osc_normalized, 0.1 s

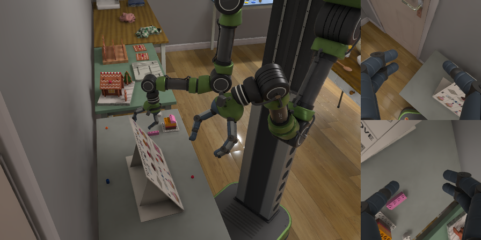R 353 -502 890, 38 -31 -87, 52 -70 48, 68, tips 0 -43 144, 12 42 144, -12 42 145. L 618 149 1308, 71 0 -71, 6 -100 6, 71, tips 0 44 145, 12 -44 146, -12 -44 146. Base. Camera 1107 543 1843, -57 -57 -59, -71 70 0

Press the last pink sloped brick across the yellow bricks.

[-0.071, -0.026, -0.071, 0.038, 0.083, 0.064, -0.09, 0.000, 0.000, 0.000, 0.000, 0.000, 0.000, 0.000, 0.000, 0.000, 0.000, 0.000, 0.000, 0.000, 0.000, 0.000, -0.12, 0.000, 0.000, 0.000, 0.000, 0.000, 0.000, 0.000, 0.000, 0.000, 0.000, 0.000, 0.000]
